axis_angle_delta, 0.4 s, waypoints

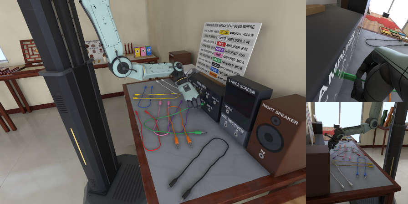R 516 182 826, 33 12 -94, 36 -93 0, 0, tips 21 46 128, 25 64 130, 8 54 76, -14 51 68. Base. Camera 462 -630 1310, -23 84 -49, 97 22 -6

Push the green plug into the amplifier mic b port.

position: 0.0 0.0 0.0; thumb: 0.4 1.4 -0.8; index: 0.3 -1.3 -0.8; middle: 0.0 0.0 0.1; ring: 0.0 0.0 0.2
base: 0.0 0.0 0.0
